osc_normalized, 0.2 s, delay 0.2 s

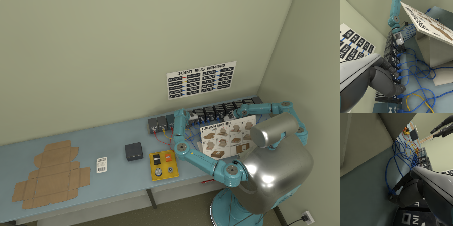R 544 -172 22, 30 -9 -95, 27 96 -1, 3, tips 17 34 124, 16 60 125, 7 45 64. L 573 141 180, 1 -2 -100, -15 99 -3, 15, tips 15 -26 124, 15 -68 126, 6 -44 74. Base. Camera -214 686 1492, 57 -26 -78, -47 -88 -5

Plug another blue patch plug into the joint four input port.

[0.007, 0.009, 0.118, 0.000, 0.000, 0.000, 1.00, 0.000, 0.000, 0.000, 0.000, 0.000, 0.000, 0.000, 0.000, 0.000, 0.000, 0.000, 0.000, 0.000, 0.000, 0.000, 0.69, 0.000, 0.000, 0.000, 0.000, 0.000, 0.000, 0.000, 0.000, 0.000, 0.000, 0.000, 0.000]
